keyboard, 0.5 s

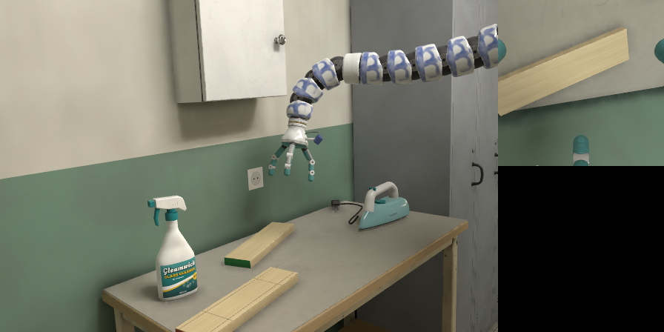R 115 262 1383, -21 95 -24, -92 -28 -27, 133, tips 0 -75 146, 64 37 146, -64 37 146. Camera 517, -1 16 99, 100 6 0

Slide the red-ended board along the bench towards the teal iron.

> a37 r40 s100 k7 e8 j2
